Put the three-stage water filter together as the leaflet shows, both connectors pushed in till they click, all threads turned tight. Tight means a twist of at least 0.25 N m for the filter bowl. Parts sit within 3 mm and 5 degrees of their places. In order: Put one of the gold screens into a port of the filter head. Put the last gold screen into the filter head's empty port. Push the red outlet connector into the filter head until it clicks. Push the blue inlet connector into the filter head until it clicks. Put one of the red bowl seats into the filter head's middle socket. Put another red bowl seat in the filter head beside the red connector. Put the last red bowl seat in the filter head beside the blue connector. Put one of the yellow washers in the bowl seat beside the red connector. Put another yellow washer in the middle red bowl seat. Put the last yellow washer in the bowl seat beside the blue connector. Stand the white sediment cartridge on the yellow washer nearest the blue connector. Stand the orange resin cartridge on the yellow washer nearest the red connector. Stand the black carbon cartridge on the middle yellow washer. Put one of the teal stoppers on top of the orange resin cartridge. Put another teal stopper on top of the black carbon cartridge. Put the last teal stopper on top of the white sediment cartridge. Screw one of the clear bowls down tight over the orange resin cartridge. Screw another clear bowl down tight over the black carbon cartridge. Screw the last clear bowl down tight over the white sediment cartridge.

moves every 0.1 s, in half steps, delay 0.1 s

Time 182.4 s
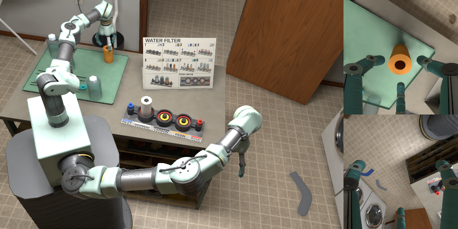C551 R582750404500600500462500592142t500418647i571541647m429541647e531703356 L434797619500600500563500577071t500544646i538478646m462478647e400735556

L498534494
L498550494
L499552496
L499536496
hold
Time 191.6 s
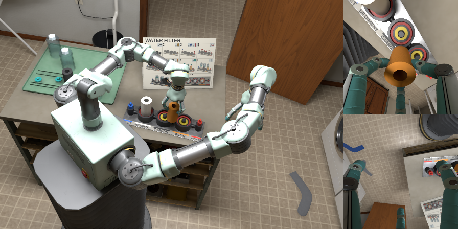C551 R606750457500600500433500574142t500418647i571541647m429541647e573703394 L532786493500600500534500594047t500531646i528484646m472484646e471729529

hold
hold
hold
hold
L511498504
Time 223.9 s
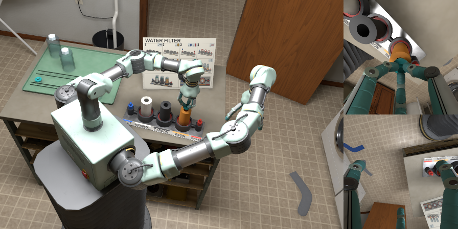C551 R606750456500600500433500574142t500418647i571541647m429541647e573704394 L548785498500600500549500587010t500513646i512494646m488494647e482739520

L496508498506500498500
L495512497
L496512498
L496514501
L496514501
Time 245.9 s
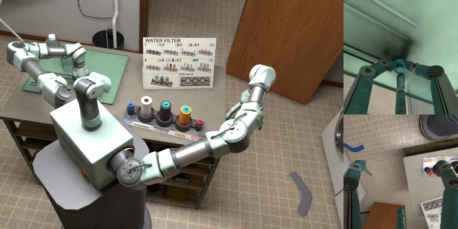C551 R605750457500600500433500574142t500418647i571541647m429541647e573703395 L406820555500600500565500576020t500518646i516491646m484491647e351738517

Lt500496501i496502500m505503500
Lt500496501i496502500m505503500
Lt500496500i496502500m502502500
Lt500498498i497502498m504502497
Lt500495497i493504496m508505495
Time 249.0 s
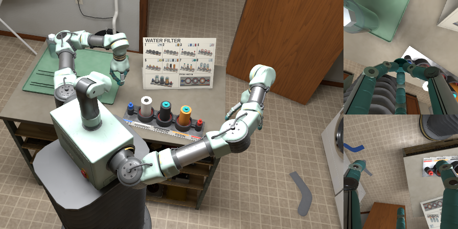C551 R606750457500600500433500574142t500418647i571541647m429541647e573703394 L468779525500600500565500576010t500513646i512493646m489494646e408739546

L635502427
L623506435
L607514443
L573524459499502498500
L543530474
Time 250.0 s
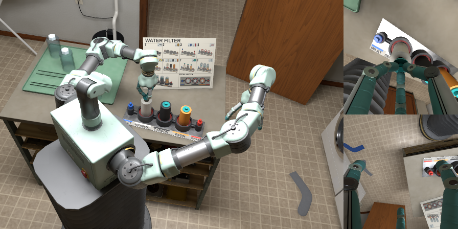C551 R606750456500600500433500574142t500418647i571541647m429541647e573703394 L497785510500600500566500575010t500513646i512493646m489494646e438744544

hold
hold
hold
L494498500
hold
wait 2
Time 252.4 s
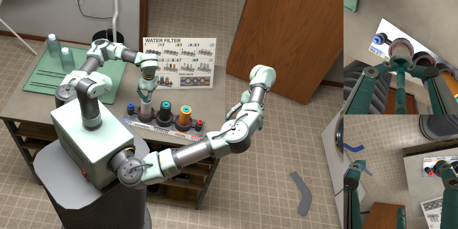C551 R606750456500600500433500574142t500418647i571541647m429541647e573703394 L497789510498600501566501575012t500514646i513493646m488493647e439746544

Lt500503500i503499500m497498500
Lt500504500i503498500m497498500
Lm496498500
hold
Lt500501500i501499500m498499500
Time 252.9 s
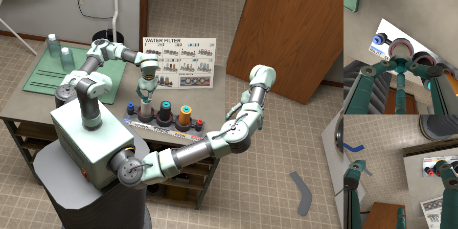C551 R606750456500600500433500574142t500418647i571541647m429541647e573703394 L497789510498600501566501575021t500519646i516491646m484491647e439746544

Lt500501500
L499494498
L499478498
L499460498
L499460498
hold
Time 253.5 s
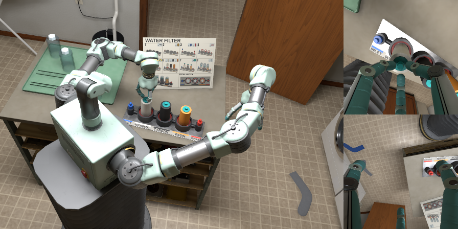C551 R606750456500600500433500574142t500418647i571541647m429541647e573703394 L498786510498600501566501575023t500520646i517490647m483490647e439744544

hold
hold
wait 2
R497490497 L496490498
R497476497e499486511 L496476498e502484499
R496456498e499468511 L496456498e503466500
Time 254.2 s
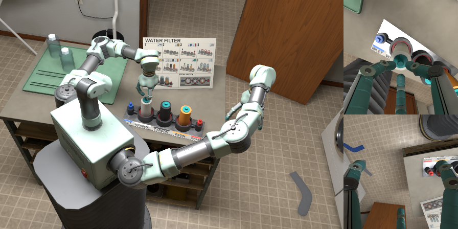C551 R606750456500600500433500574142t500418647i571541647m429541647e573703394 L497784510498600501566501575023t500520646i517490647m483490647e440742544

R496438498e498448513 L499438498e503446500
R496430498e498440513 L499432498e504438499
R497432497e498440513 L499432498e503436500
R499436498e499442511 L499436498e503440500
R499438498e499444511 L499438498e502440499
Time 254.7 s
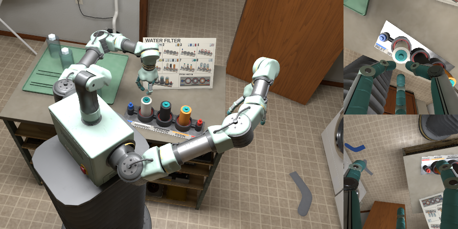C551 R606739456500600500433500574142t500418647i571541647m429541647e573693394 L497773510498600501566501575023t500520646i517490647m483490647e440732544

R497440500e499444511 L499440498e502442499
R496438498e499444511 L499438498e502442499
R496440498e499446508 L497440497e502444499
R496444498e501446507 L496444498e502446499
R497454497e502454506 L497454497e500454500
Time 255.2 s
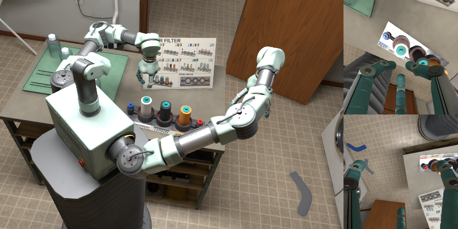C551 R606727456500600500433500574142t500418647i571541647m429541647e573681395 L497761510498600501566501575023t500520646i517490647m483490647e440720544

R497470497e504470507 L499470498
hold
hold
hold
hold
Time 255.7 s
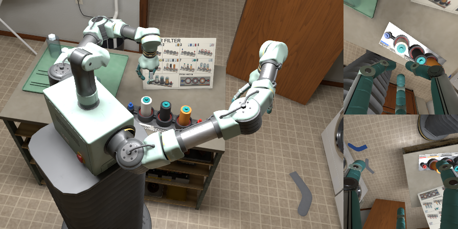C551 R606722456500600500433500574142t500418647i571541647m429541647e573675394 L497756510498600501566501575023t500520646i517490647m483490647e440714544

hold
L484494506500492500500t500502500i502499500m499499500
L473494515500486500500t500510500i509495500m492495500
L455498528500474500500t500514500i512493500m488493500
L442504539500466500500m490494500
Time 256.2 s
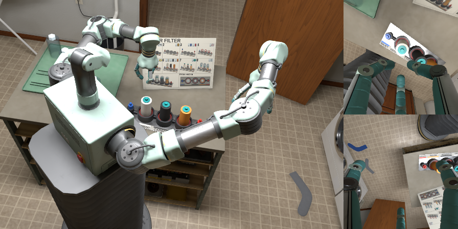C551 R606722456500600500433500574142t500418647i571541647m429541647e573675394 L495756512498600501563501578034t500526647i522488646m479488647e438714544

L427508550500458500500t500505500
L416512556500452500500
L410516558500448500500
L409516559502446499500
L410516561502446499500
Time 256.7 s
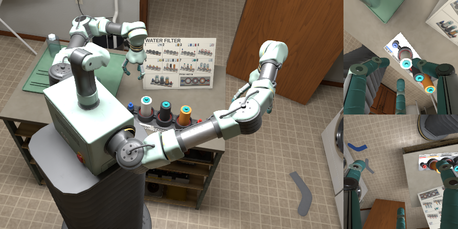C551 R606721456500600500433500574142t500418647i571541647m429541647e573675394 L481758522498600500537501593051t500534647i529483647m471483647e421717546

L410516561502446499500
L410518561500446500500
L410518561500446500500
L407516561500446500500
L410516561501446502500
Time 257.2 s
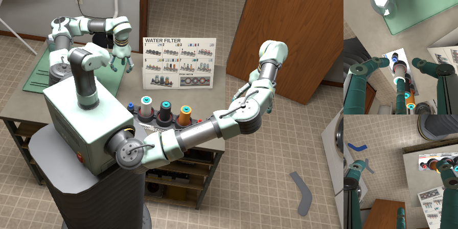C551 R606721456500600500433500574142t500418647i571541647m429541647e573675394 L463762534499600499500501600051t500534647i529483647m471483647e398719544

L410516561501446502500
L410516561501446502500
L410516561502446499500
L409516559502446499500
L409516559502446499500
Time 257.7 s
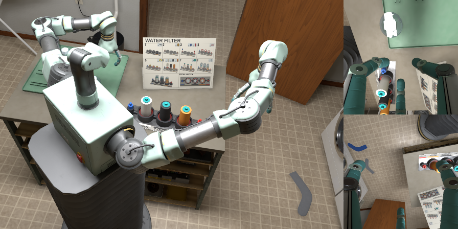C551 R605721457500600500433500574142t500418647i571541647m429541647e573675394 L446766547499600499464501593051t500534647i529483647m471483647e379718537

L409516559501446502500
L410516561501446502500
L412516560501446502500
L412516560503446500500
L410516558503446500500
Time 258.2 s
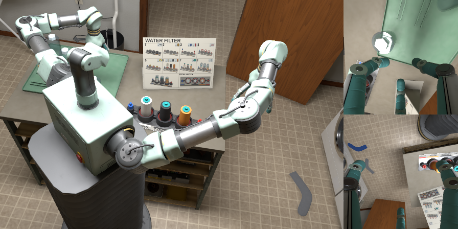C551 R605721457500600500433500574142t500418647i571541647m429541647e573675394 L428770559500600499433501574051t500534647i529483647m471483647e365712530

L409516559503446500500
L409516559502448499500
L410516561500448500500
L412516560500446500500
L412516560501446502500
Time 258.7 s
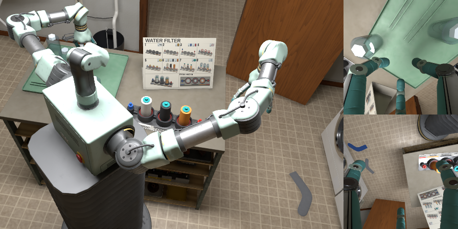C551 R605721457500600500433500574142t500418647i571541647m429541647e573675394 L410774572500600499411501545051t500534647i529483647m471483647e358707524

L410516558501446502500
L409516559503446500500
L409516559503446500500
L409516559503446500500
L413518558501448502500
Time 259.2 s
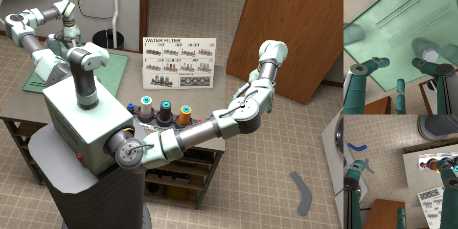C551 R605721457500600500433500574142t500418647i571541647m429541647e573675394 L391778585501600500400501506051t500534647i529483647m471483647e358707524

L419518553501452502500
L431522546501458502500
L446526533501468502500
L463528521501478502500
L479522510501486502500
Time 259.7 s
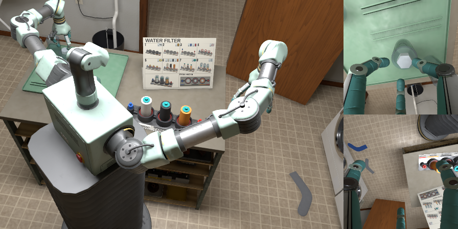C551 R605721457500600500433500574142t500418647i571541647m429541647e573675394 L378783594500600500402500480051t500534647i529483647m471483647e361710526

hold
hold
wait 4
L502496496
L502496493
hold
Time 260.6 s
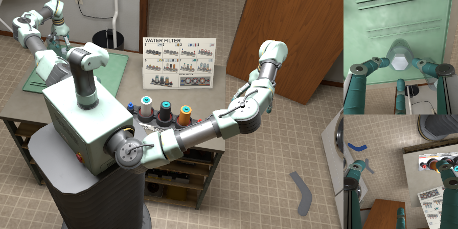C551 R605721457500600500433500574142t500418647i571541647m429541647e573675394 L377785595500600500403500476051t500534647i529483647m471483647e362712527

L500496494
hold
hold
L500524497500502500500
L502548496
L502548496500504500500
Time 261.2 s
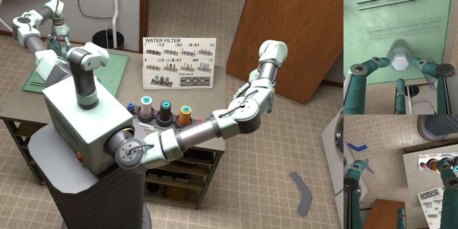C551 R605721457500600500433500574142t500418647i571541647m429541647e573675394 L377786595500600500403500476051t500534647i529483647m471483647e362712527

hold
L499510496
hold
hold
L499496496
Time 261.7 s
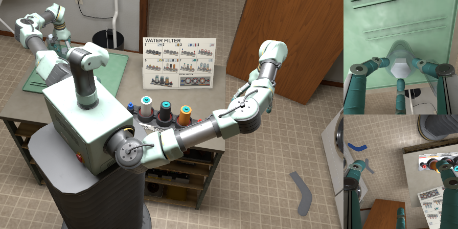C551 R605721457500600500433500574142t500418647i571541647m429541647e573675394 L377792595500600500403500477051t500534647i529483647m471483647e363714528

Lt500496500i496502500m504502500
Lt500495500m505503500
Lt500495500i496502500m505503500
Lt500495500i496502500m505503500
Lt500495500i496502500m505503500
